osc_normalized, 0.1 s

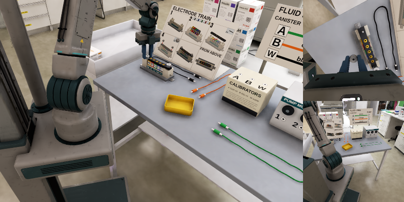R 398 371 115, -1 0 -100, 97 25 -1, 24. Base. Camera 162 -617 637, 20 75 -62, 97 -23 4

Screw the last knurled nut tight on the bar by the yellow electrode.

[0.012, 0.058, 0.005, 0.004, -0.001, 0.301, 0.75, 0.000, 0.000, 0.000]
